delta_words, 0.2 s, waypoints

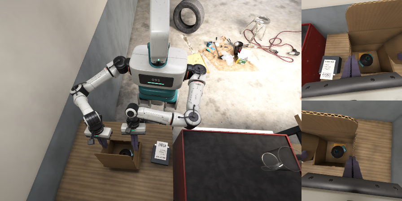R -296 839 158, -3 96 -29, -99 1 12, 2. L -113 840 143, -1 82 -57, -100 -1 0, 2. Base. Camera 1058, -2 88 48, 100 3 0

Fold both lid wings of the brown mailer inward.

R right 1 down 16 away 11 tipnear 8 cw 1 close 2 L left 1 down 14 away 11 tipnear 7 ccw 1 tipleft 1 close 2 B500500500
